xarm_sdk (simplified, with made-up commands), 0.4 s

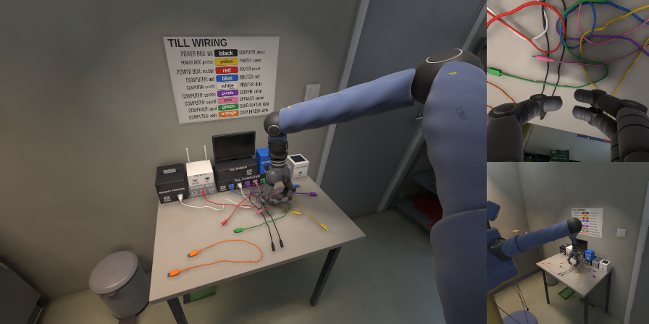R 701 -363 889, -19 -2 -98, 21 -98 -2, 16, tips 0 -20 159, 15 19 160, -15 18 160. Base. Head -17 32. Camera 143 -33 1500, 81 -24 -54, -29 -96 0
arm.set_servo_cartesian([700.8, -363.3, 889.0, -179.0, 10.7, 12.3])
arm.set_gripper_position(92)
arm.move_thumb(0.0, -20.3, 158.9)
arm.move_index(15.2, 18.9, 160.4)
arm.move_middle(-15.2, 18.5, 160.3)
base.move(0.0, 0.0, 0.0)
head.move(-17.0, 32.1)

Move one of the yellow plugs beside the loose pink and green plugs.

arm.set_servo_cartesian([687.8, -452.0, 893.5, -179.3, 12.3, 33.4])
arm.set_gripper_position(94)
arm.move_thumb(0.0, -20.2, 158.9)
arm.move_index(15.2, 18.8, 160.4)
arm.move_middle(-15.2, 18.4, 160.4)
